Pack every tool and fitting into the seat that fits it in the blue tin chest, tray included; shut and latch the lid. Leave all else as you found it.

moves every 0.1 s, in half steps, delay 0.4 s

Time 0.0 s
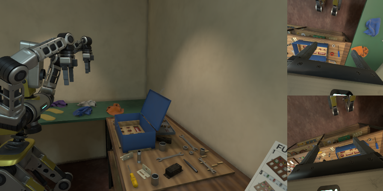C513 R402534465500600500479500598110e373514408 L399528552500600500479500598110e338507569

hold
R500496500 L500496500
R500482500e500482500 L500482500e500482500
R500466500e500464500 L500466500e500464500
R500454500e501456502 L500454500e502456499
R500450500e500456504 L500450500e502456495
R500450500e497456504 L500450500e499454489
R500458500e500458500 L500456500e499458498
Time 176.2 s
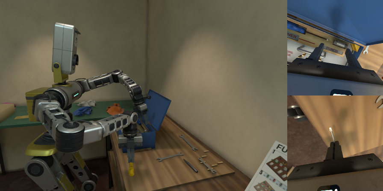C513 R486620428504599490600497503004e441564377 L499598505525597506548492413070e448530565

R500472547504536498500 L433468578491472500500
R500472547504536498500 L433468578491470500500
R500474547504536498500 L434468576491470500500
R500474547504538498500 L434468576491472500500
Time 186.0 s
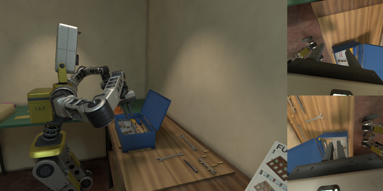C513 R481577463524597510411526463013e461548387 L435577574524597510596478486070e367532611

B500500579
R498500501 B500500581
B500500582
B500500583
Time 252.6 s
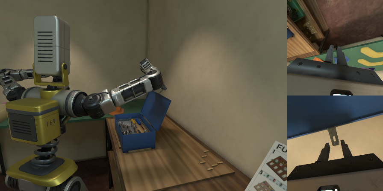C513 R536551530562576520472498596036e512526450 L358578538508597524404501529013e284534506

R500500500500500500496
hold
R500500500500500500496
hold
R501500497500500500496
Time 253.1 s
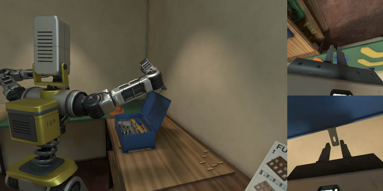C513 R536552530562576519472499596032e511526450 L358578538508597524404501529013e284534506

hold
R502500495500500500496
hold
R500500496
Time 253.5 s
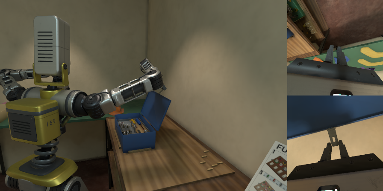C513 R536552531562576520472498596022e511526450 L358578538508597524404501529013e284534506

R485502492498500501500
R466500486496498500500
R450494483
R442490481497500499500
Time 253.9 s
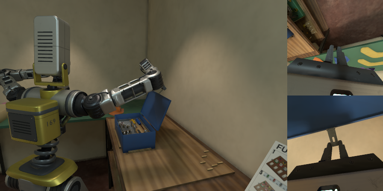C513 R536551531562576520471498596022e512526450 L358578538508597524404501529013e284534506

R431486476499500498500 L500500500
R420486472498500496500e490478498
R413490472500500496500e484466499
R410496471500500496500e474452498
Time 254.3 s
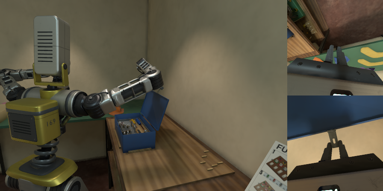C513 R529550529563575520470499595022e511525449 L358578538508597524404501529013e284534506

R409504469500500496500e467442497
R409510469500500496500e465448503
R412518470500500496500e462454509
R414526471500500496500e457458518
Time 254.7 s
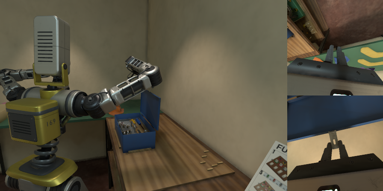C513 R513547524565573521470500595022e509520449 L358578538508597524404501529013e284534506

R416534470500500496500e459466526
R419540471500500496500e458474536
R422548471501502497500e444468536
R427554473503502496500e438470542
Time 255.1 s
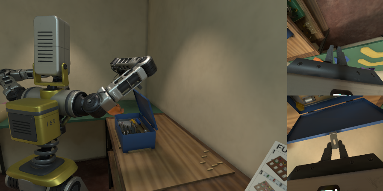C513 R493549518569569522470500595022e501509450 L358578538508597524404501529013e284534506

R432560475502500495500e441486551
R437568475500500496500e442500562
R442574476501500497500e441512568
R448580478501500497500e437520569
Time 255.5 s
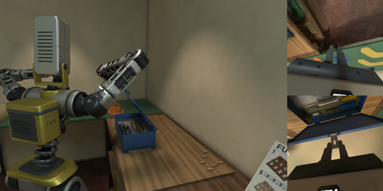C513 R473559512572566522470500595022e487500460 L358578539508597524404501529013e284534506

R456584480503500496500
R463584481502502495500
R474580485
R482574487499500498500
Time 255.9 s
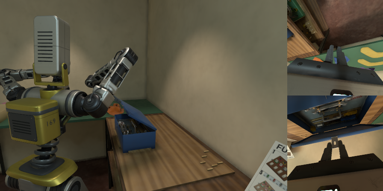C513 R461572508574563523470500595022e477501470 L358578539508597524404501529013e284534506

R487564489501500497500
R493552490
R497538490499500498500
R498528492
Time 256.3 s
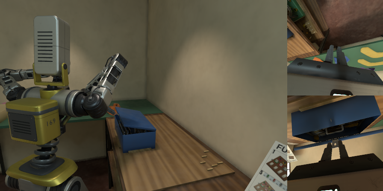C513 R452590505577559524470500596022e463509485 L358578539508597524404501529013e284534506

R501516493
hold
hold
R502502495498500501512
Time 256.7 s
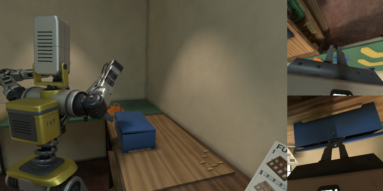C513 R450602504578557525470500595022e455518493 L358578539508597524404501529013e284534506

hold
hold
hold
R498496501
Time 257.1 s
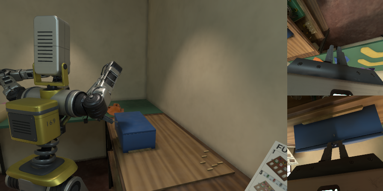C513 R450603504578557525470500595022e455518493 L358578539508597524404501529013e284534506

R499476503
R500460500
R503470489
R506494481
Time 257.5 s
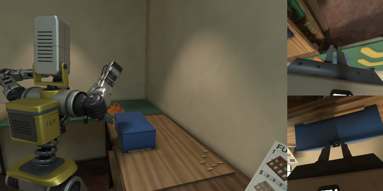C513 R450603503578557524470501595034e456518493 L358578538508597524404501529013e284534506

R499518485
R489532492
R489534497
R495534498
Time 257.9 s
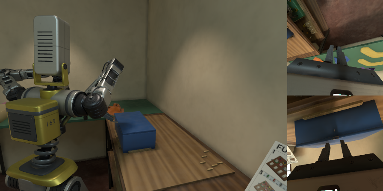C513 R450597502578558524470500595034e458514490 L358578538508597524404501529013e284534506

R503532501
R508530502e493516508
R514528506e498512505
R519526506
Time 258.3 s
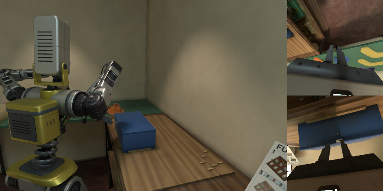C513 R449603500578557524470501595034e455518493 L358578538508597524404501529013e284534506

R519520506
R518514504
R518510504
R518506504
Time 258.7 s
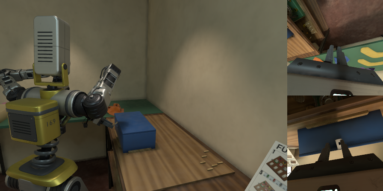C513 R451609501578557524470501595034e453522495 L358578538508597524404501529013e284534506

R512504505
hold
hold
hold
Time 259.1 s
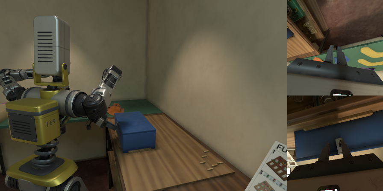C513 R455613502578557524470500595034e455524496 L358578538508597524404501529013e284534506

R482488491500500500526 L500500500501500502540
R463474486 L500500500501500502540
R456456485 L500500500500500500534
R459438486498500501500
